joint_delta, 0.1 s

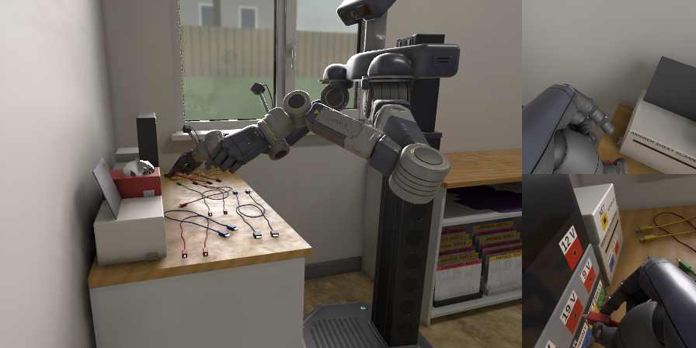R joints 20 52 -61 67 -11 -79 136, 705 -226 860, 73 8 -68, 11 -99 0, 2, tips 18 34 124, 16 57 125, 6 45 63, -10 43 55, -22 42 51. L joints 75 65 -79 121 33 -70 105, 528 268 997, 56 -47 -69, -65 -76 -1, 18, tips 15 -24 124, 16 -70 125, 6 -43 75, -10 -40 66, -22 -39 60. Torso joints 521. Base. Camera 518 1121 1175, -11 -97 -23, -99 12 0

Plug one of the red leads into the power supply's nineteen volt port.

R505504501500511512482498t501509497i501491497m500500501r500500500l501500501 L500500500500500500500501t500500500i500500500m500500500r500500499l500500500 B500500500
